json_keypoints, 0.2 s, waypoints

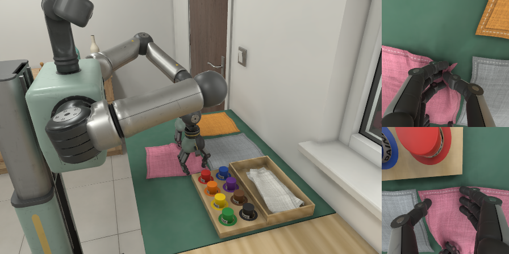R 443 73 21, 4 0 -100, -100 0 -4, 56, tips 0 -37 145, 23 36 147, 0 36 147, -23 37 147. L 452 255 18, -1 0 -100, 100 0 -1, 0, tips 0 4 141, 23 -3 144, 0 -14 147, -23 -3 144. Base. Camera 175 -890 721, 23 86 -46, 96 -27 -2
{"right": {"points": [437.9, 72.6, 140.6, 481.2, 72.8, 22.4, 405.3, 72.9, 19.0], "thumb": [0.0, -37.4, 145.2], "index": [23.0, 36.2, 146.9], "middle": [0.0, 36.2, 147.0], "ring": [-23.0, 36.5, 147.2]}, "left": {"points": [453.1, 254.6, 138.0, 462.0, 254.5, 17.9, 442.0, 254.6, 18.1], "thumb": [0.0, 3.9, 141.4], "index": [23.0, -3.0, 143.7], "middle": [0.0, -13.5, 146.6], "ring": [-23.0, -2.7, 143.6]}, "base": [0.0, 0.0, 0.000]}

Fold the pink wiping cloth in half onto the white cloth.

{"right": {"points": [440.7, 73.7, 138.8, 487.3, 73.7, 20.8, 405.1, 73.7, 17.0], "thumb": [0.0, -40.4, 145.2], "index": [23.0, 42.2, 146.9], "middle": [0.0, 42.2, 147.0], "ring": [-23.0, 41.5, 147.2]}, "left": {"points": [453.8, 255.4, 134.1, 463.2, 255.4, 14.0, 443.2, 255.4, 14.1], "thumb": [0.0, -3.9, 137.5], "index": [23.0, -2.6, 143.3], "middle": [0.0, -2.0, 143.3], "ring": [-23.0, -1.8, 143.5]}, "base": [0.0, 0.2, 0.000]}
